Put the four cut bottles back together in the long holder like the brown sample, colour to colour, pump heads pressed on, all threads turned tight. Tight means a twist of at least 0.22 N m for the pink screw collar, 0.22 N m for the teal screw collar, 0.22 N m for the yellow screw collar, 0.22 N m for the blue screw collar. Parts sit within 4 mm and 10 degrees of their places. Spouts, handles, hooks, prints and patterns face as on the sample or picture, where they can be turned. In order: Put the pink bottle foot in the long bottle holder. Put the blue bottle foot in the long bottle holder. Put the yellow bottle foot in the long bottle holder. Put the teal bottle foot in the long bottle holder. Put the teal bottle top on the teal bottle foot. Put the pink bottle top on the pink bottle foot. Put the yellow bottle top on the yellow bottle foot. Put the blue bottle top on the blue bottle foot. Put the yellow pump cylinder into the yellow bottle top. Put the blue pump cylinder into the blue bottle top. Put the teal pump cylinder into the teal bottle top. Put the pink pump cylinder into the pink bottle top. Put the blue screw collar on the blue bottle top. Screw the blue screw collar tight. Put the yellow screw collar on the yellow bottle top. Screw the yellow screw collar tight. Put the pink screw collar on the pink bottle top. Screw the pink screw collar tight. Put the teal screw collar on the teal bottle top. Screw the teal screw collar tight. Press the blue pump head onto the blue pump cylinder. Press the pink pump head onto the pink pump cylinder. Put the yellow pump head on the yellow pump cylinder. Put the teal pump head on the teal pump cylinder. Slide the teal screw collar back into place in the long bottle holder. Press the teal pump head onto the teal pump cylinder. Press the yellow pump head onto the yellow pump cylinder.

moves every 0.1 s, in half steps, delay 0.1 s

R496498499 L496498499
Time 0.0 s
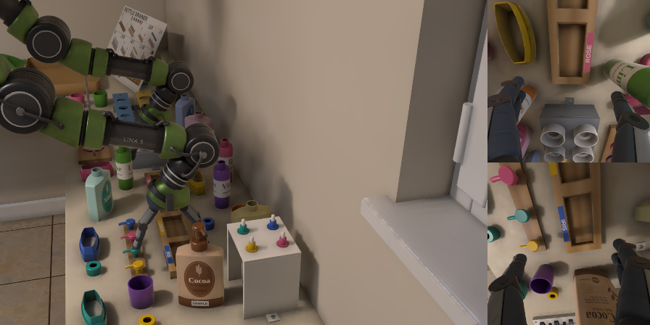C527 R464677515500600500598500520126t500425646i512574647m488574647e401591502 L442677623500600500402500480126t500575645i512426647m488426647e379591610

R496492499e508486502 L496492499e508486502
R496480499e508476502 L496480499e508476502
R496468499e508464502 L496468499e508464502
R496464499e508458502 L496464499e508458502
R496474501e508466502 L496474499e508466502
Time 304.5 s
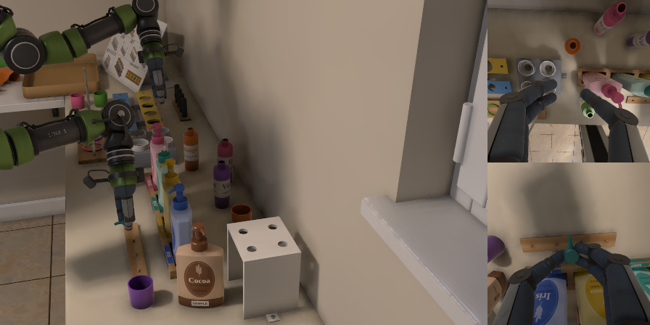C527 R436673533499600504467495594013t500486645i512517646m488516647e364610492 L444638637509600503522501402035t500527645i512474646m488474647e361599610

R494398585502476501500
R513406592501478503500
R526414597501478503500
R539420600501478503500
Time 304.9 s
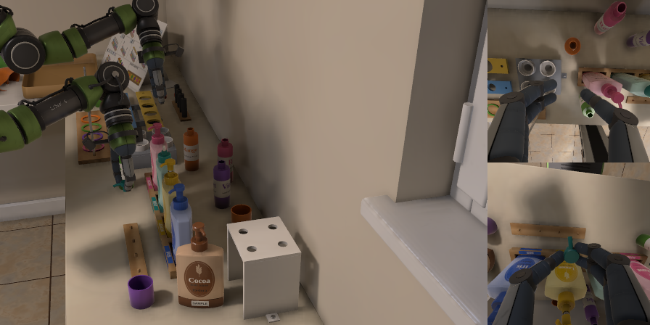C527 R436655550497600505454495588013t500486645i512517646m488516647e369608501 L444638637509600503522501402035t500527645i512474646m488474647e361599610

R546424600502478501500
R551428602502476501500
R554434601504478501500
R555446598504478501500
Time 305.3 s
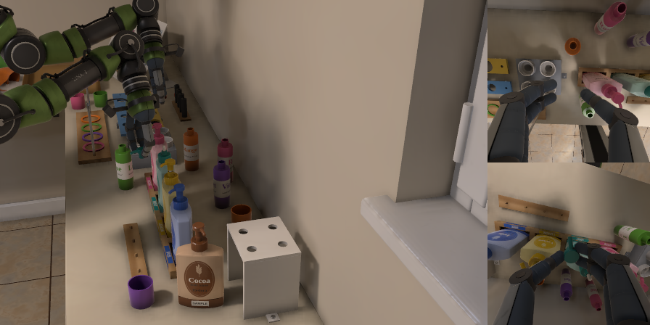C527 R444644565496600505443494582013t500486645i512517646m488516647e377602512 L444638637509600503522501402035t500527645i512474646m488474647e361599610

R550464589502482501500t500523488m500478490
R540496564503486499500
R526522538
R512528513
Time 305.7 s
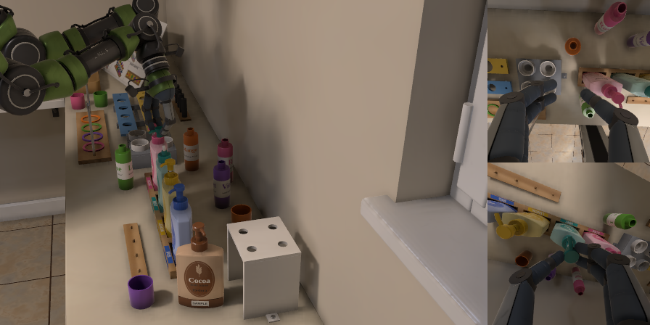C527 R452639580495600505435493576013t500486645i512517646m488516647e387592524 L444638637509600503522501402035t500527645i512474646m488474647e361599610

hold
hold
hold
R499498497
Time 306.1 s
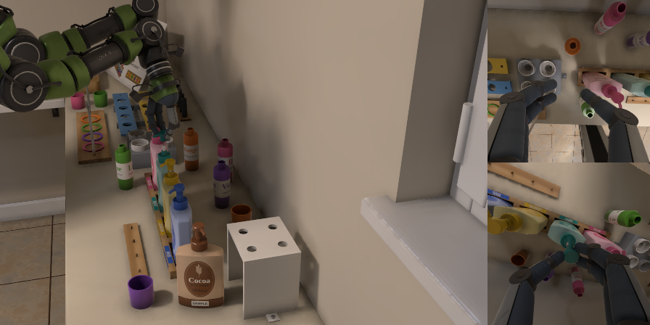C527 R453642581495600506435492575013t500486645i512517646m488516646e388591526 L444638637509600503522501402035t500527645i512474646m488474647e360599610

hold
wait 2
R499496497
hold
hold
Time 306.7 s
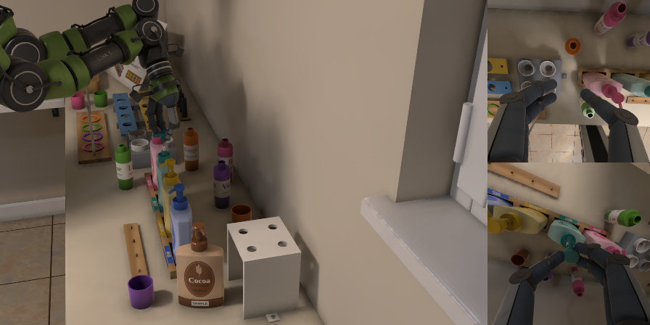C527 R454642581495600506435492576013t500486645i512517646m488516646e388591526 L444638637509600503522501402035t500527645i512474646m488474647e361599610

R500508496500494500500t500525487i500478490m500477489
R500516494501486503500i500477490m500476489
R500524494501486503500i500477489
R498524495
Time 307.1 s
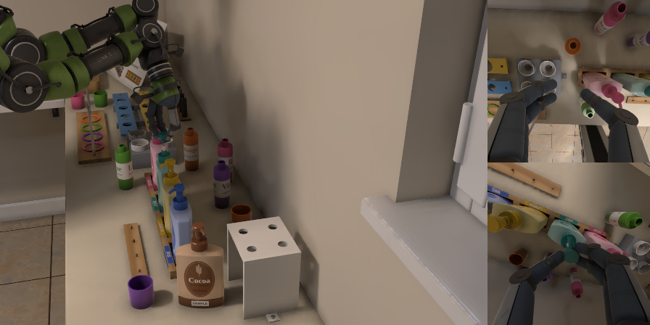C527 R454644581494600506432492572013t500486645i512517646m488516646e388591525 L444638637509600503522501402035t500527645i512474646m488474647e361599610

R497524497
R497520497
R499518497
R499522497
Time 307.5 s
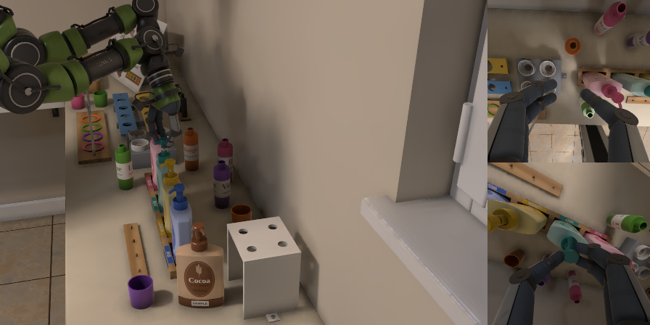C527 R454647581494600506430491571013t500486645i512517646m488516646e387591525 L444638637509600503522501402035t500527645i512474646m488474647e361599610

R500526496
R500526496
R500526496
R498526495500498500500
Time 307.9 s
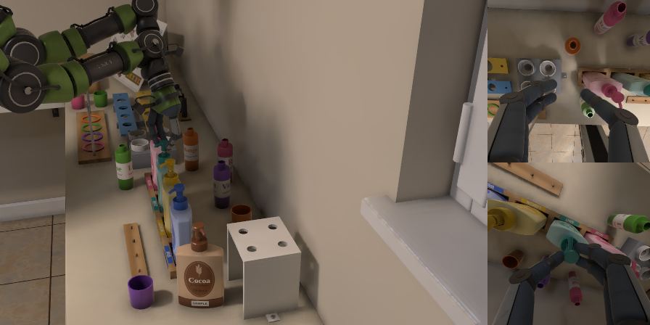C527 R454649581494600506430491571013t500487644i512517645m488516646e388591525 L444638637509600503522501402035t500527645i512474646m488474647e361599610

R498528495t500527485i500479492m500478490
R496528494
R495528496
hold
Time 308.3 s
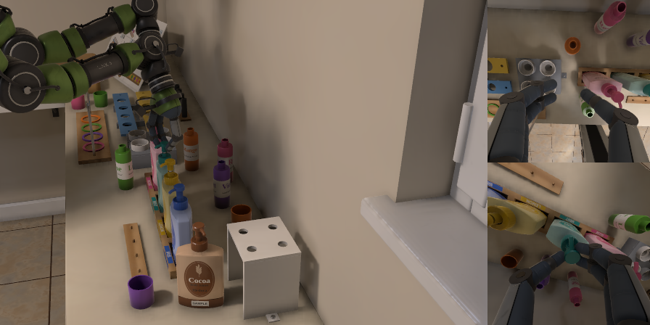C527 R454650581494600507429491570012t500488643i512518645m488516646e388591525 L443638637510600503522501402035t500527645i512474646m488474647e361599610

hold
hold
R494516493
R494508493
R493500495
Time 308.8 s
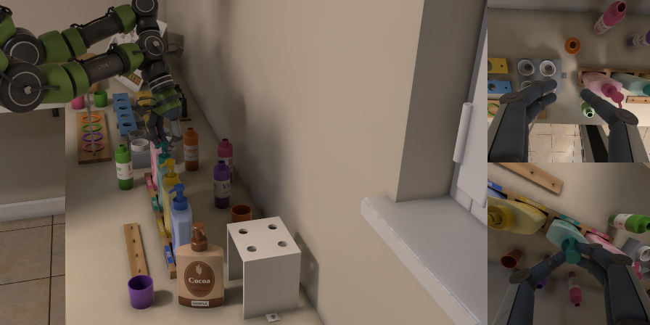C527 R454650581494600507429491570012t500488643i512519645m488517646e388591525 L444638637509600503522501402035t500527645i512474646m488474647e361599610

R495494496
hold
hold
hold
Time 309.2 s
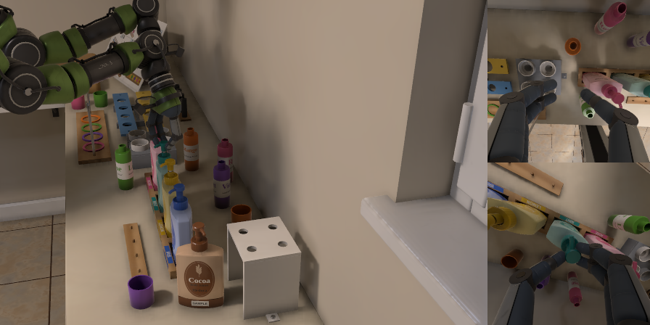C527 R454649581493600506429491570012t500488643i512519646m488517646e387592525 L444638637509600503522501402035t500527645i512474646m488474647e361599610

R497500497
hold
Rt500519491i500482494m500482493
Rt500507497i500494498m500494498
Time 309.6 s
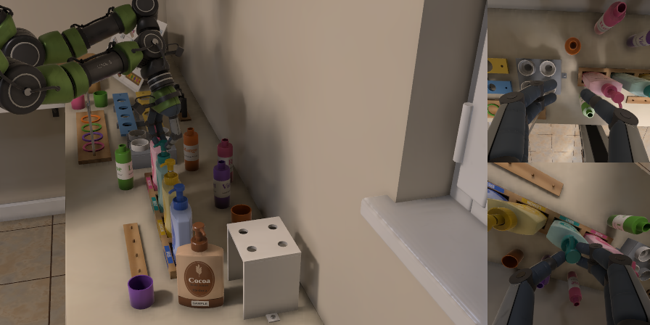C527 R454649581494600506429491570013t500488643i512519646m488517647e387592525 L444638637509600503522501402035t500527645i512474646m488474647e361599610

Rt500499500i500501500m500501500
Rt500498500i500502500m500502500
Rt500497500i500503500m500502500
Rt500497500i500504500m500503500
Rt500489501i500507500m500507500
